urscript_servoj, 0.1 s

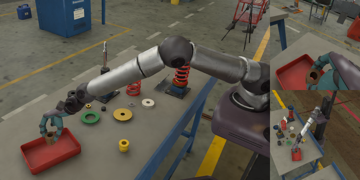R joints -44 72 -19 56 50 15 0, 661 462 832, -6 37 -93, 99 15 0, 33, tips 16 22 124, 23 70 125, 6 70 125, -10 43 56, -22 42 51. Torso joints 695. Base. Camera 65 869 1502, 42 -72 -55, -84 -54 7
servoj([-0.7717, 1.2566, -0.3395, 0.9701, 0.8641, 0.2691, -0.0017])
rq_move(166)
set_thumb([0.016, 0.022, 0.124])
set_index([0.023, 0.070, 0.125])
set_middle([0.006, 0.070, 0.125])
set_ring([-0.010, 0.043, 0.056])
set_little([-0.022, 0.042, 0.051])
set_torso([0.695])
set_base([0.000, 0.000, 0.0000])

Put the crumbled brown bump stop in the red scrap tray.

servoj([-0.7724, 1.2658, -0.3340, 0.9599, 0.8651, 0.2633, -0.0022])
rq_move(206)
set_thumb([0.016, 0.036, 0.121])
set_index([0.022, 0.063, 0.123])
set_middle([0.006, 0.063, 0.123])
set_ring([-0.011, 0.042, 0.056])
